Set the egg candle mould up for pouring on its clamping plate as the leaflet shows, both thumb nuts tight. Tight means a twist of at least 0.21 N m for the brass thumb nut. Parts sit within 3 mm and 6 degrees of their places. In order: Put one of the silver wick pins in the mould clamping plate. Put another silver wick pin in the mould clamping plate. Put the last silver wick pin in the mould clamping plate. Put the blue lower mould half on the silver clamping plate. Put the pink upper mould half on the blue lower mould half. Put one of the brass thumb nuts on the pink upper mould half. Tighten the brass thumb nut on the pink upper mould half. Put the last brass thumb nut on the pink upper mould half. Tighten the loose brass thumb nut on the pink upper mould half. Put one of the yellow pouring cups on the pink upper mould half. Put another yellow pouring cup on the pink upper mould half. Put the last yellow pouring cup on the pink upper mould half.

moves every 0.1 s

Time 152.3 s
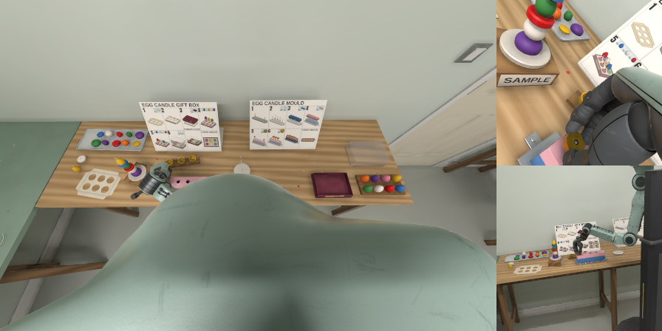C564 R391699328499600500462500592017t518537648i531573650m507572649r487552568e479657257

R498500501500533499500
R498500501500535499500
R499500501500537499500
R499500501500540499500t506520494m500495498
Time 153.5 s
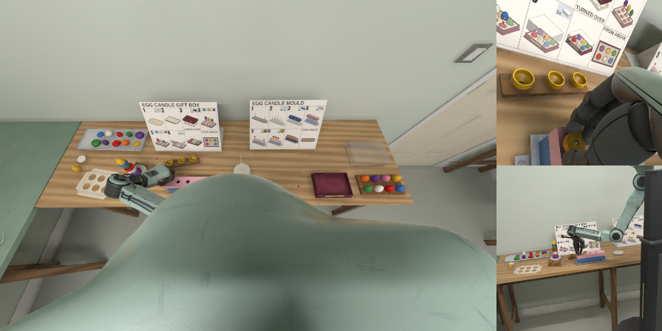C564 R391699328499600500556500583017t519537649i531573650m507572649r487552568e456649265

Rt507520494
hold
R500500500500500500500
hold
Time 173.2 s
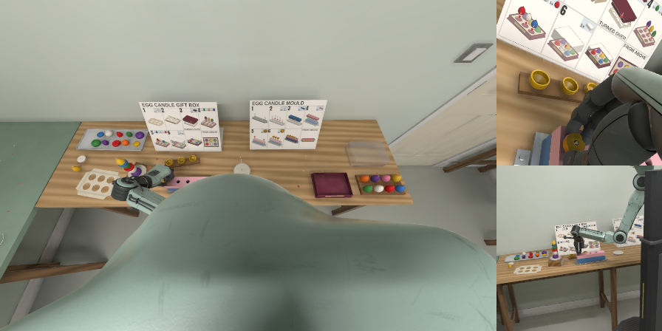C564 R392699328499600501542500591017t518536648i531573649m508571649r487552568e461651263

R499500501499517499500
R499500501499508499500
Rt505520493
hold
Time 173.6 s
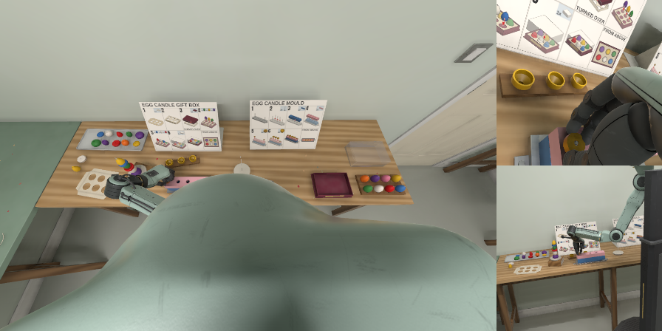C564 R391699328500600501556499583017t518536648i531573649m508572649r487552568e456649265

hold
R500500500500500500500
hold
hold
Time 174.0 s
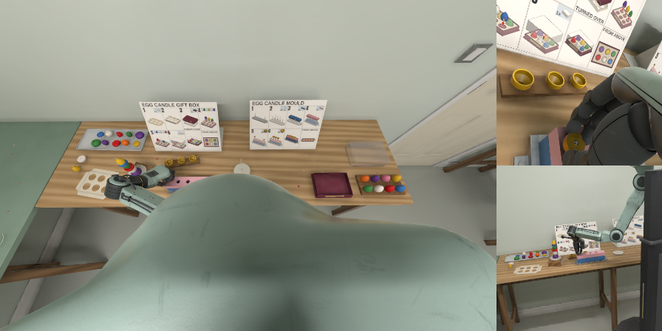C564 R392699328500600501556499583017t519537648i531574649m508572649r487552568e456649264

hold
R500500500500500500500
hold
Rt505520494
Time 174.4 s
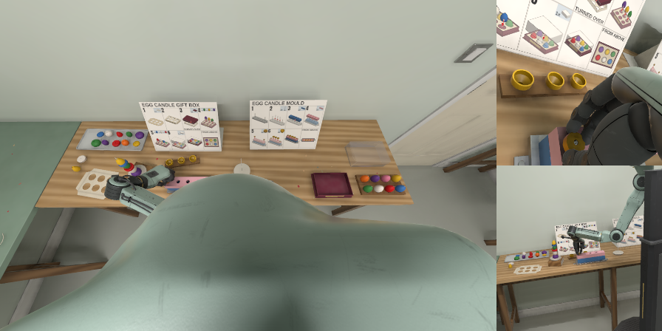C564 R392699328500600502556499583017t519537648i531574649m508572649r487552568e457649264

hold
R500500500500500500500
hold
hold
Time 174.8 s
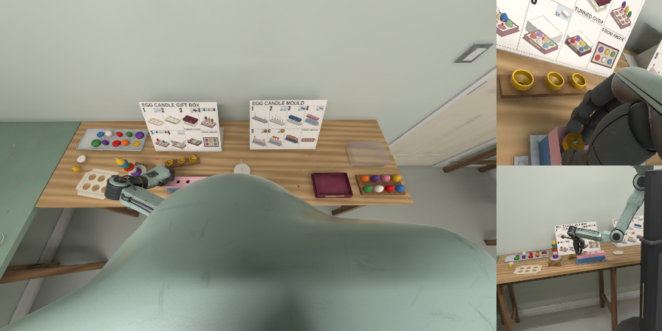C564 R392699328500600502556498583017t520537648i531574649m508571649r487552568e457649264

hold
R499500501499499500500t502517495m500493497
R498500502498497500500t501507498i499496499m500497499
R499500502498491500500t500499500i500501500m500501500
R499500501499484500500
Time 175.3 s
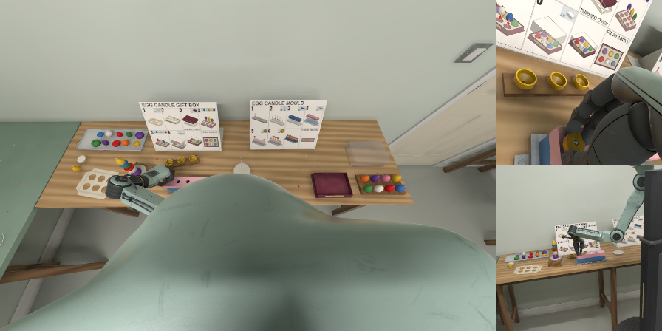C564 R391699328500600501551500586019t520535648i531574649m508571649r487552568e458650264

R498500501499473500500i500501500
R499501500500463500500t501500500i500502500m500501500
R500500500500461500500t501499500i500503500m500502500
R500500500500463500500t500494500i500506500m500508500r500499502
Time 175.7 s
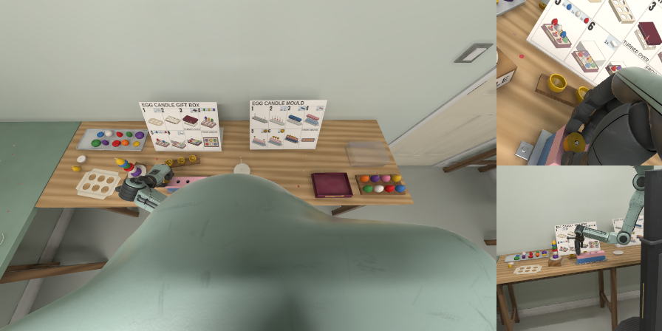C564 R391699328501600500503500600022t521534648i531577649m507574650r487552568e470655260

R500501500500465501500t499493500i500506500m501512500r500497507
R500501500500467501500r500497508
R501500500500469501500t499499500m501504500r500498508
R501501500500471501500m500499500r500499505
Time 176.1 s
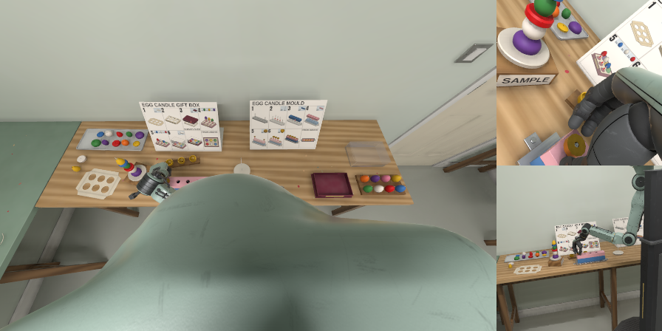C564 R391699328500600500453500588037t520527648i531582649m508585650r487549576e480657257

R501501500500471500500r500500504
R501501500500471500500r500500502
R501501500499471501500
R501501500499471500500
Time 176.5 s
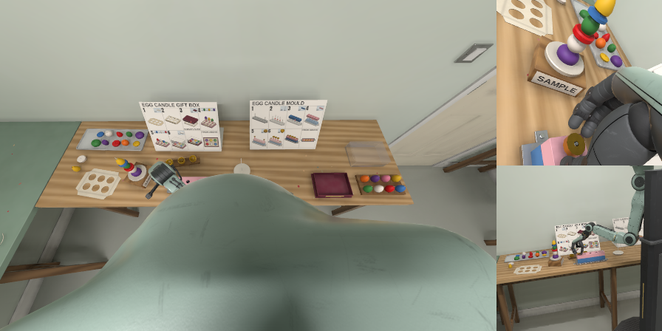C564 R391699328500600500419500559035t519528648i531583649m508583650r487549579e482657258

R500500500500471500500
R500500500499469500500
R501500500499468500500
R500500500499468500500
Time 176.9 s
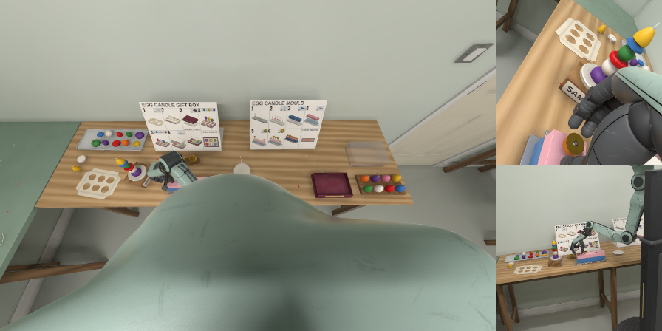C564 R391699328500600501401500516035t519529648i531583649m508583650r487549579e479656265

R500501500499466500500
R501501500499463499500
R500500500499460499500t500501500i499499500m500498500
R500500500499458499500t500504500i499496500m500495500
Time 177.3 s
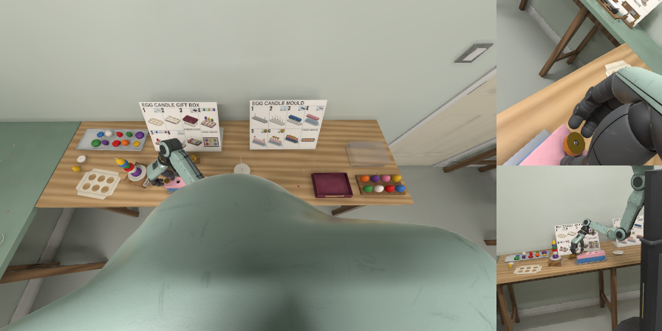C564 R391699328499600501408500460035t519529648i531582649m508583650r487549579e471651278

R500500500499457499500
R500500500499464499500m500495500
R501499499499474499500t500503500i500497500m500495500
R501499499500485499500i500497500m500495500
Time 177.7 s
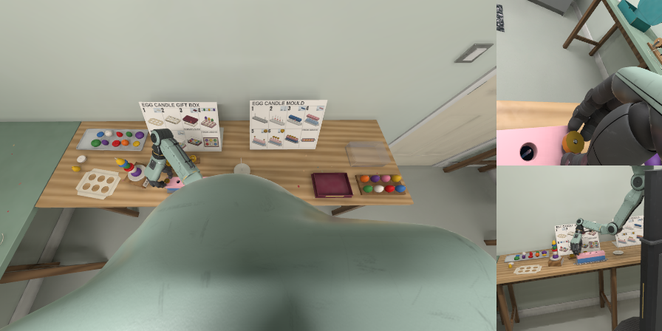C564 R391699328499600500442500419026t520533648i530578649m508577650r487549579e460642290

Rt500503500i500497500m500495500
R500500500500505499500t500503500i500497500m500498500
R501500500499514499500t500498501i500496501m500501500
R501500500500526500500t500498500i500496500
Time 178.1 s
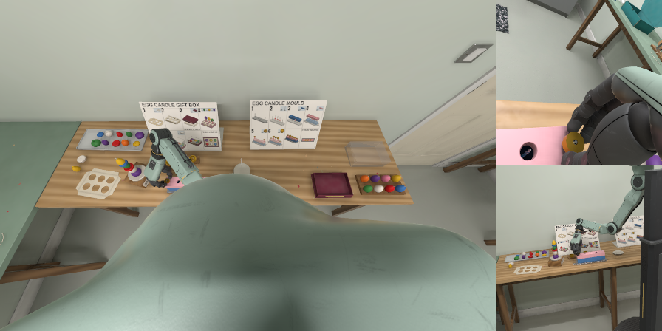C564 R391699328500600500437500422022t519534649i531575650m508575650r487549579e461643289

R501501500500537500500t501506498i500499499m500495498
R501500500500542500500t501515496i499496497m500491497r500500497
R500500501501542501500t502522494i498492497m499488496r500500496
R499500500501540501500
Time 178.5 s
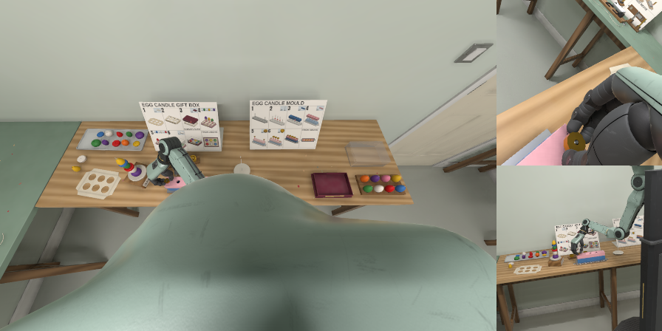C564 R391699328501600500404500471018t520537648i531574649m508573650r487549577e472652276

R499499500500537501500r500500497
R500500500500534501500i499492497r500500497
R499500500501533500500r500500497
R499500500501532500500t501519494r500501497
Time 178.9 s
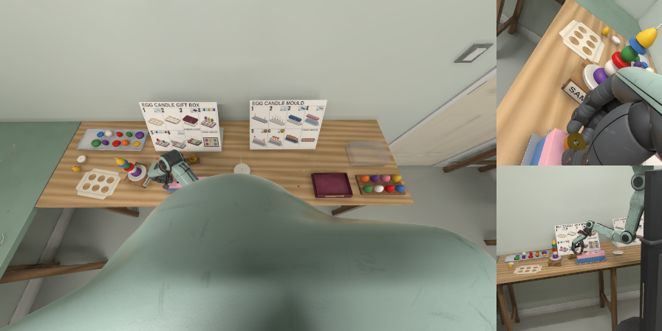C564 R391699328500600499403500525017t520537648i531573649m507572650r487549573e480656264

R500500500501530500500r500501497
R500500500500529500500
R499500500500529500500r500501497
R499500500501530500500
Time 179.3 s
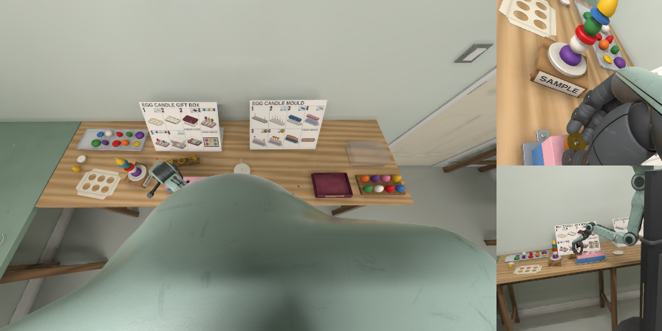C564 R391699328500600499424500566017t520537648i531573649m507572650r487550570e482657258

R499500500501530500500
R499500501500529500500t501519494r500501498
R499500501500530500500
R499500501500532499500
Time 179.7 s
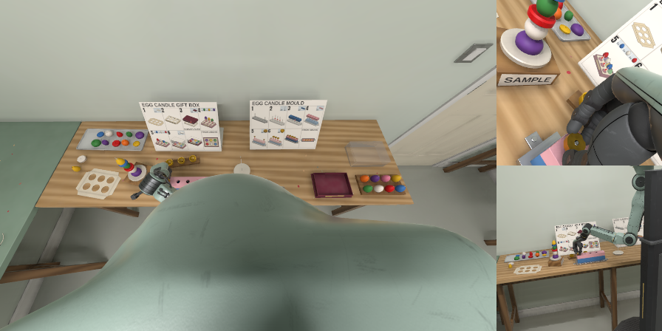C564 R391699328499600500462500592017t519536648i531573649m507572650r487551567e479657257

R499500501500533499500
R500500501500534499500
R500500501499537499500
R500500501499540499500
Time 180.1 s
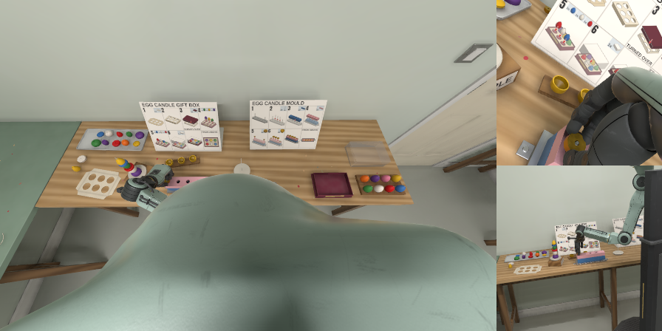C564 R391699328499600500514500599017t518536648i531573649m507572650r487551567e468654260

R500500500500537499500
R500500500500528499500
R500500501499518499500
Rt504519494i499494498m500490495
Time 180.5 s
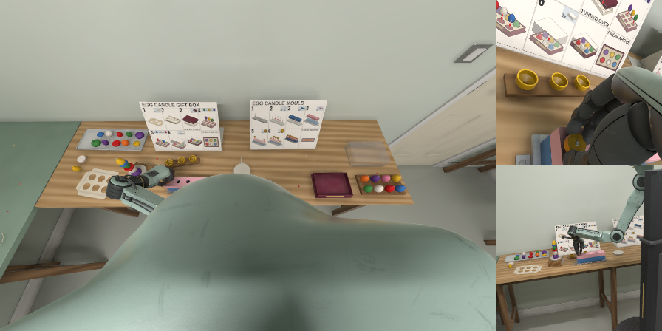C564 R391699328500600501554499584017t518537648i531573649m507572650r487551567e457649264

hold
hold
R500500500500500500500
hold
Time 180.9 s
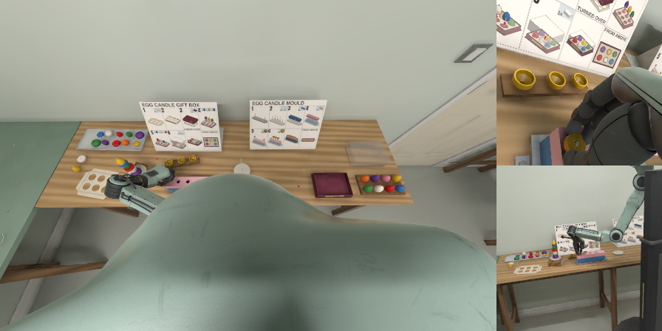C564 R391699328500600501555499583017t518537648i531573649m507572650r487551567e456649264

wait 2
R500500501t503513497i499496499m500493497
R500500501499498500500t501503500i500499500m500498500
R500500501499492499500t500499500i500501500m500501500
R500500501499484499500
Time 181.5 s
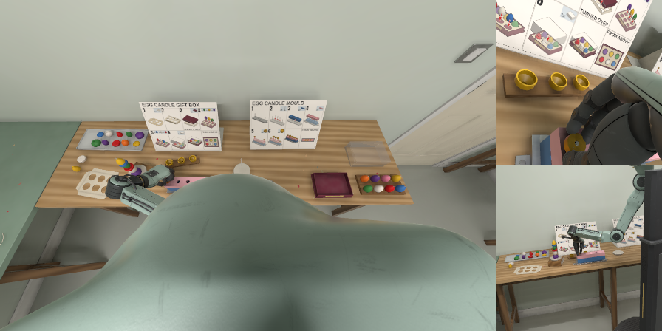C564 R391699328500600501551499586019t518535648i531574649m507573650r487551567e458650264

R500500500499475500500i500501500m500501500
R500501500499468500500t500500499i500502500m500501500
R501501500500464500500t499497499i500504500m500503499
R501500500500464500500t501500500i500501501m501500499r500497513
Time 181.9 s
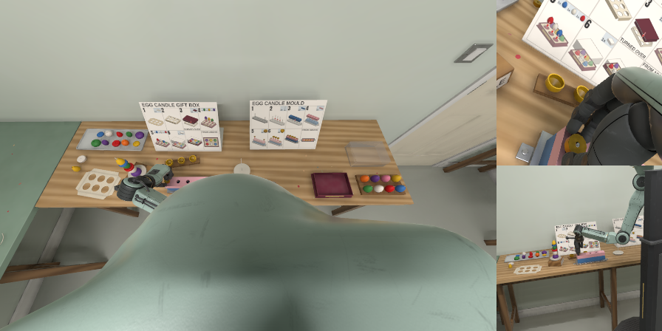C564 R391699328500600500507500600024t519533648i531576649m507575650r487551567e469654260

R501500499500465500500t500499501i500499501m501500500
R501501500500466501500t501499501m501501500
R501501500500472501500i500496500
R501501500500479501500i500495500
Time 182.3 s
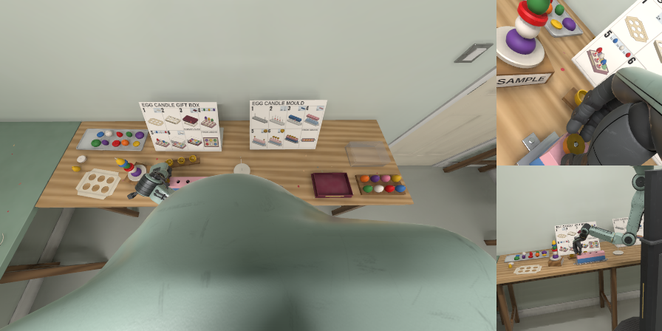C564 R391699328501600500459500591025t519531649i531574650m508577649r487548580e479657257

R500501500500488501500i500495500
R501501499499497500500i500495500
R500500499499507500500t501508499i499498499m500498500r500500499
R500501499500516500500t501514497i498495497m499495498r500500496
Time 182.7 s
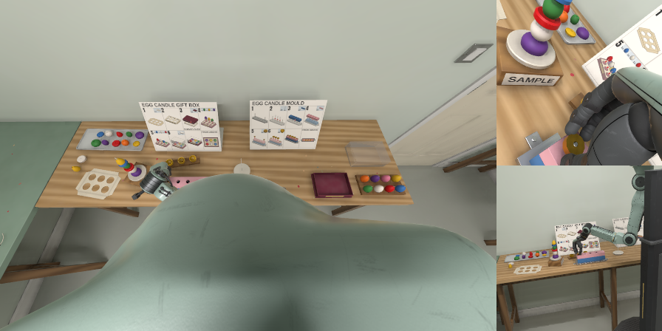C564 R391699328500600500454500589023t519532649i531571650m508577649r487548580e480657257

R500501499500524500500t502519495i498492496m499492497
R500500500500531500500t502520494i498490496m499492496r500500496
R500500501500534500500t503518495m500492497r500500497
R500499501500535499500t504518495i498489497m500492497r500500497
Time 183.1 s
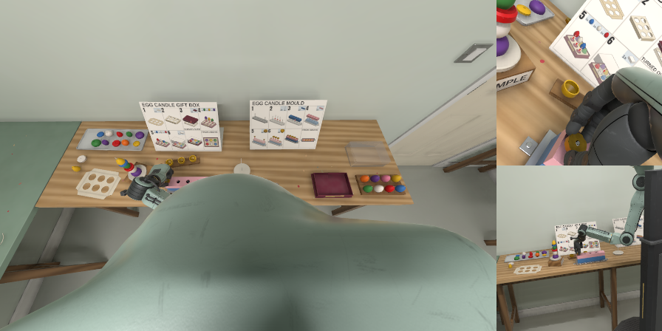C564 R391699328499600500496500600017t517537648i531571649m508574648r487548575e473655259

R501499501500536499500r500500497
R501500501500536499500r500501497
R501500500500530499500
R501499500500522499500t507516496i498491497m500494498r500501497
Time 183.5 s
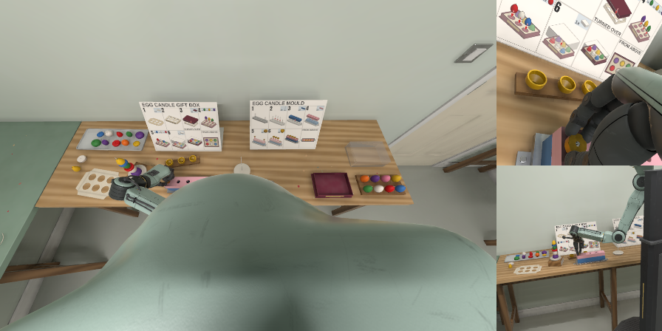C564 R391699328500600501546499589016t516536648i531570650m508574648r487549571e460651263

R501499500499513500500t507514496i498492497r500501497
R501499500499505500500t508516496i498491497m500493498
Rt509519495m499492497r500501498
Rr500502499
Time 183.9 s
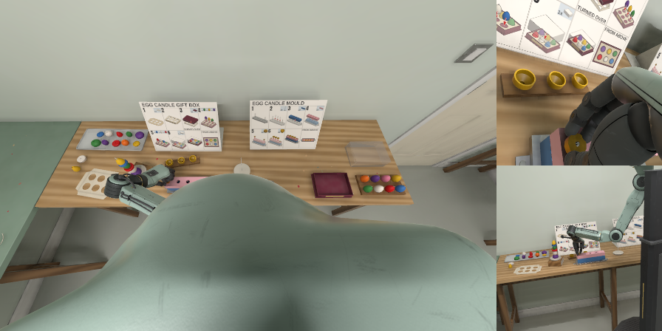C564 R391699328500600500556500583017t516536648i532570650m508574649r487550568e456649265

Rt507516495i497492497m499493497r500501499
R501500500500499500500t503506499i499496499m500498499
R501499500500498500500t499500500i500499500m501500500r500499501
Rt500499500i501500500m501501500
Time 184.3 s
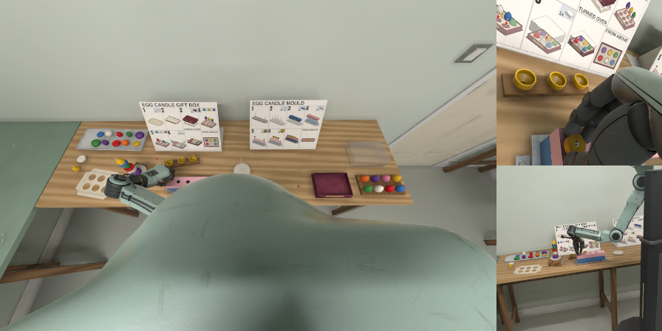C564 R391699328500600500554500584019t516535648i532571650m508574649r487551568e456649264

R500499500t500501500i500499500m501500500r500499501
R500498500t500501500i499500500
Rt500501500m500501500
R500496500500501500500t500497499i499504499m500504500
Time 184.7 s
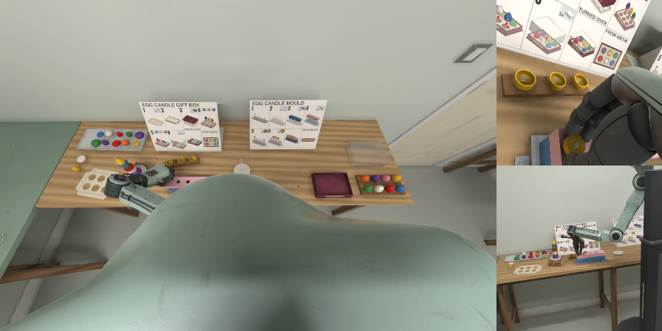C564 R391698328500600500555500584021t516534648i532572650m508576649r487550568e456649265

R500493500t501500499i499502499m500501500r500499502
R500490499500501500500t502497499i500505499m500503500
R500488499t502495500i500509500m500505500r500499505
R500491500t502491501i500512500m500509500r500499506
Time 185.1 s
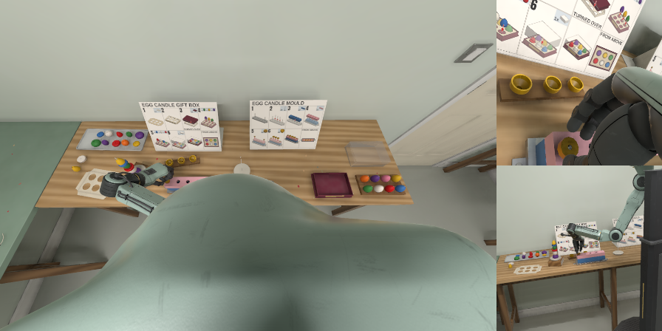C564 R391694328500600500556500583031t517530648i531579649m508580649r487549572e455649265

Rt502489501i499513501m500512501r500499507
Rt502490501i499511501m500511501r500500505
R500499500r500500504
R500499500t500498500
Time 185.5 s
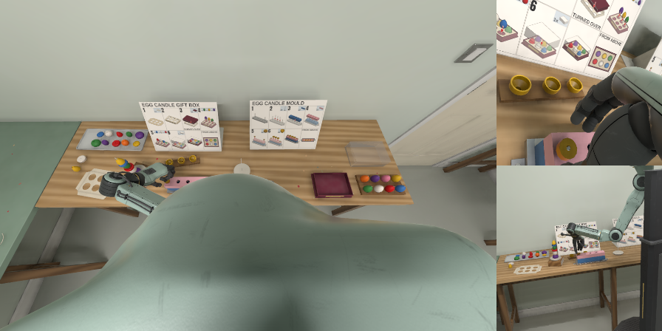C564 R391693328500600500556500583054t519519649i530592650m509592650r487548579e455649265

hold
R500501500500499500500t500505500i500497500m500497500
R500504500500495500500t500506500i500494500m500494500
R501507500500491500500
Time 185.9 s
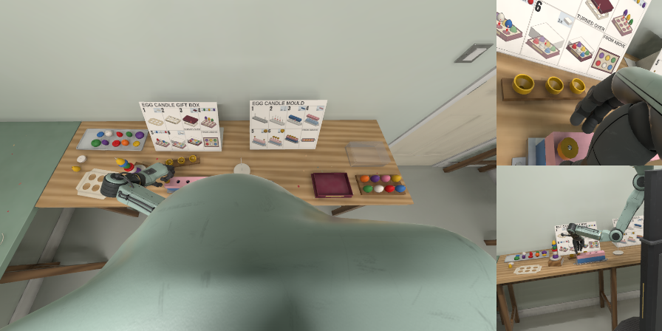C564 R391695328500600500551500586045t519524649i530588650m508589650r487548579e456649264

R501510500500487500500i500498500m500498500
R501510500500484501500t501510499i500495499m500496499r500500498
R501508500500483501500t500499500i500499500m500499500r500500501
R500505500500480500500t500504499i500495499m500496499r500500499
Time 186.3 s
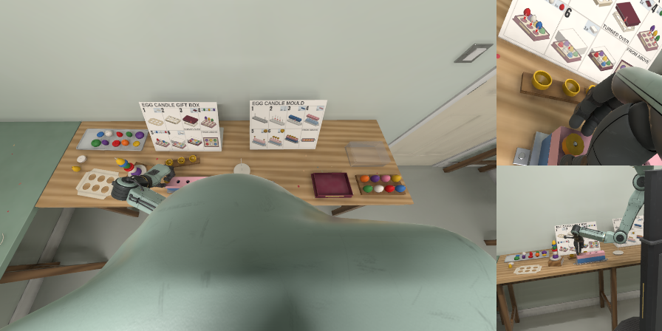C564 R391698328500600500528500596037t520529648i530585650m508586650r487548579e463652262

R500503500500473500500t499498500i500499500m500499500r500500501
R501501500500466501500t500504500i500498500m500498500
R501500500500464501500t500498501i500500501m500500501
R501500500500467501500t500499500i501500500
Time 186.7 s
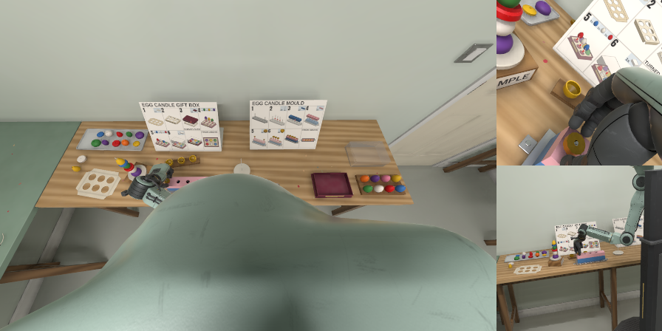C564 R391699328501600499478501598035t519529649i530583650m508584650r487548579e474656258

R500500500500468501500t500499500m500499500
R500500500500469501500t500502500i500497500m500498500
R500500500500474501500t500504500i500495500m500494499
R501500500500480501500t500504500
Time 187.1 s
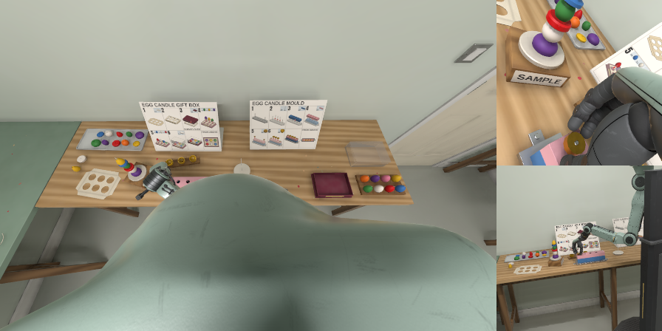C564 R391699328501600500440501580030t520531648i531579650m508580650r487548579e481657257

R500500500500489501500t500504500i500494500m500495500
R500500500t500503500i500495500m500496500
Rt500503500i500495500m500496500
R500500500500501500500t500504500i500494500m500495500
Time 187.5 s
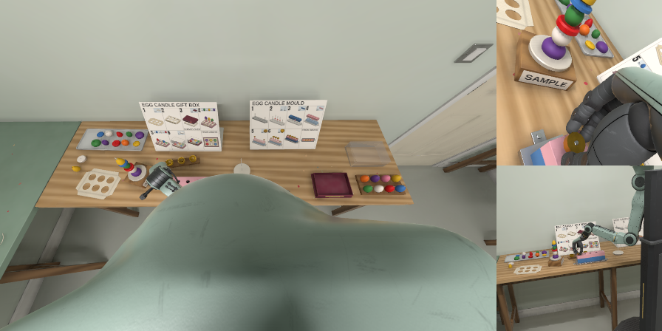C564 R391699328500600500435500576022t520534649i531574650m508575650r487548579e482657257

Rt500499500i500499500m500495500
R500500500500501500500t500501500i499498499m499500500
Rt501509498i499495498m499497498r500500499
Rt502518496i498491497m499494497r500500496
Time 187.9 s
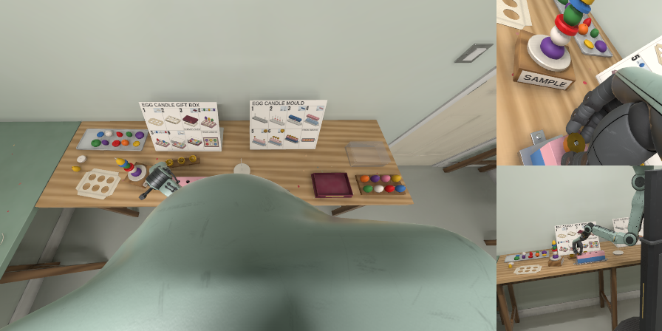C564 R391699328500600500436500577020t519534649i531573650m508574650r487548579e482657257

Rt502520495i498490497m500492497
Ri498489497m500491497r500500496
R500500500500501500500t502519494i498488496r500500497
R500500500500508500500t502520494r500500497
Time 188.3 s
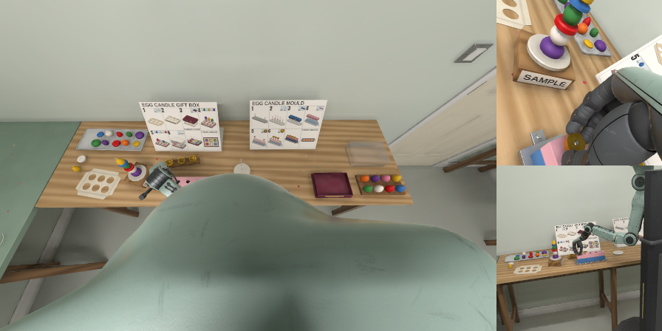C564 R391699328500600500438500578018t520536649i531573650m508573650r487549574e482657257

R500500500500516500500m499491496r500500497
R500500500500523500500t502521494m499490496r500501497
R501500500500529500500r500501497
R501500501500532500500t505521493m500489495r500501497
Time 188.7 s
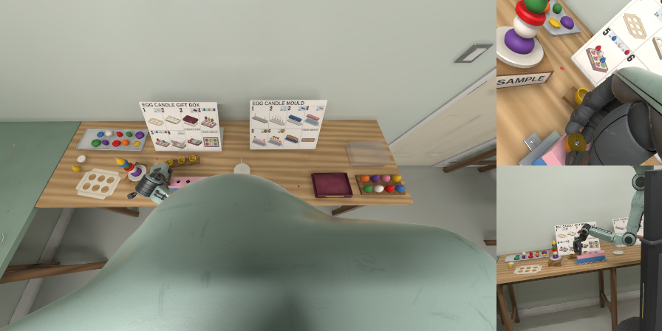C564 R391699328499600500471500596016t514537648i531571650m507574650r487549570e479657257

R501500501500533499500
R501499501500535499500t510520494m500489495r500501498
R502499501500538499500
R503500501499541499500t514519495m499487495r499502499
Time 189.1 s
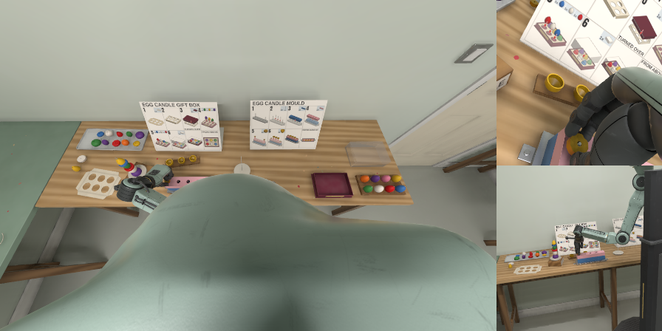C564 R391699328499600500525500597015t509538647i531569649m509575650r487550568e468654260

R504500500499536499500t517520494m499486494
R502499500500526499500
R500499500499515499500t516521494i497489497m499490496
hold
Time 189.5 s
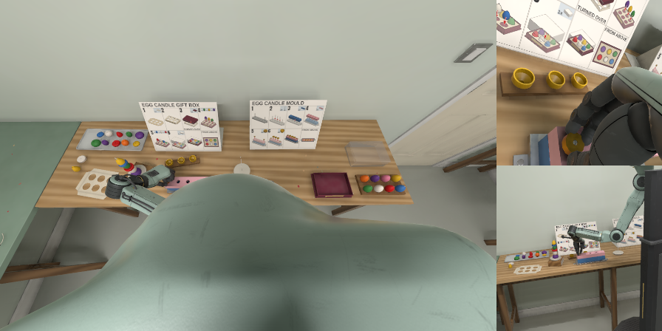C564 R392699328500600500555500583015t513537648i531572650m508571648r486552568e457649264

hold
R499500501t516521493i497487495m500494497
Rt513519495i497488496
Rt507509498i499495498m500498499
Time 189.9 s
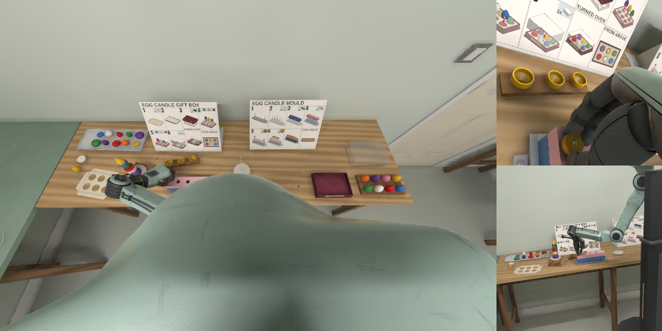C564 R392699328500600500555500583015t513537648i531572650m507570648r486552568e456649265

R498499501500499500500t499500500i500501500m500501500
R498499501500498500500t500499500
R499499501t501500500
R499498501
